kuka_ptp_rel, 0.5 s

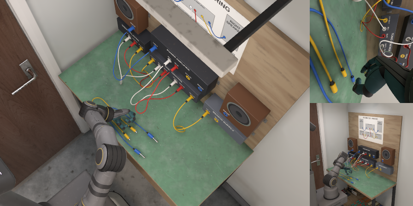R joints -11 47 50 101 91 -89 -99, 439 205 60, 3 -67 -74, 100 1 3, 9, tips 15 24 90, 15 55 91, 5 36 62. Torso joints 539. Base. Camera 158 -264 1593, 26 29 -92, 74 -67 0

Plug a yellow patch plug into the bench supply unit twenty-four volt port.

PTP_REL {A1 -1.98, A2 3.31, A3 -1.87, A4 -2.22, A5 -1.31, A6 0.00, A7 1.12}
GRIP(9.1)
